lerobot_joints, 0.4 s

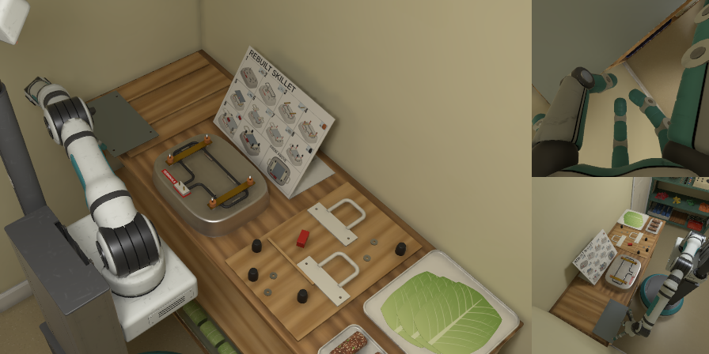R joints -80 70 53 -26 55 -80, 269 704 42, 36 1 -93, -93 10 -36, 24, tips 0 -20 146, 112 -36 130, 12 16 147, -12 16 147, -112 -36 130. Torso joints 774. Base. Camera -269 -794 1556, 44 49 -75, 77 -64 4
{"j1.pos": -80.5, "j2.pos": 70.1, "j3.pos": 52.5, "j4.pos": -25.7, "j5.pos": 55.5, "j6.pos": -79.6, "grip.pos": 15, "thumb_x.pos": 0.0, "thumb_y.pos": -20.3, "thumb_z.pos": 146.3, "index_x.pos": 111.7, "index_y.pos": -36.2, "index_z.pos": 130.3, "middle_x.pos": 12.0, "middle_y.pos": 16.1, "middle_z.pos": 146.6, "ring_x.pos": -11.9, "ring_y.pos": 16.3, "ring_z.pos": 146.6, "little_x.pos": -111.6, "little_y.pos": -36.1, "little_z.pos": 130.4, "t1.pos": 773.9, "forward.pos": 0.0, "left.pos": 0.0, "turn_left.pos": 0.0}

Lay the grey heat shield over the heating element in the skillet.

{"j1.pos": -84.3, "j2.pos": 77.5, "j3.pos": 46.0, "j4.pos": -44.5, "j5.pos": 62.0, "j6.pos": -69.6, "grip.pos": 15, "thumb_x.pos": 0.0, "thumb_y.pos": -21.1, "thumb_z.pos": 146.2, "index_x.pos": 113.7, "index_y.pos": -36.9, "index_z.pos": 128.2, "middle_x.pos": 11.9, "middle_y.pos": 16.1, "middle_z.pos": 146.6, "ring_x.pos": -11.3, "ring_y.pos": 16.5, "ring_z.pos": 146.7, "little_x.pos": -113.7, "little_y.pos": -36.8, "little_z.pos": 128.2, "t1.pos": 773.9, "forward.pos": 0.0, "left.pos": 0.0, "turn_left.pos": 0.0}
